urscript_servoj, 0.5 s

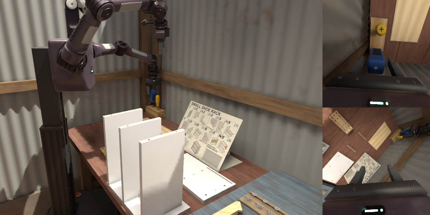R joints 146 25 -121 84 -60 57 -5, 526 -55 609, 9 39 -91, 20 89 40, 66. L joints 96 51 -133 44 -64 30 -154, 529 573 201, 0 0 -100, -89 -46 0, 70. Torso joints 811. Base. Camera 355 -1393 711, 12 94 -31, 99 -12 1
servoj([2.5569, 0.4294, -2.1146, 1.4636, -1.0474, 0.9988, -0.0906]) # right
rq_move(103) # right
servoj([1.6710, 0.8848, -2.3256, 0.7637, -1.1085, 0.5164, -2.6812]) # left
rq_move(93) # left
set_torso([0.811])
set_base([0.000, 0.000, 0.0000])

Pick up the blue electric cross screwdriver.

servoj([2.5576, 0.4310, -2.1140, 1.4657, -1.0477, 0.9985, -0.0902]) # right
rq_move(104) # right
servoj([1.5437, 0.8442, -2.3080, 0.6896, -1.0113, 0.5420, -2.6468]) # left
set_base([0.000, 0.000, 0.0001])
